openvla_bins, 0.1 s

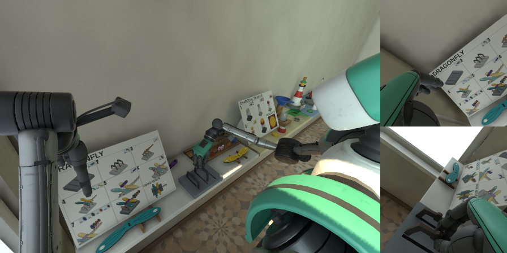R 56 198 848, -4 91 40, -74 24 -62, 2, tips 15 38 125, 24 55 125, 6 54 125, -10 43 56, -22 41 51. L -240 102 381, -4 86 51, 63 42 -65, 96, tips 15 12 123, 21 -106 124, 4 -106 125, -13 -107 122, -28 -104 102. Base. Camera 1498, 4 -86 -51

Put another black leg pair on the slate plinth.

128 129 128 131 132 128 0 128 128 128 128 128 128 128 128 128 128 128 128 128 128 128 128 128 128 128 128 128 255 128 128 128 128 128 128 128 128 128 128 128 128 128 128 128 128 128 128
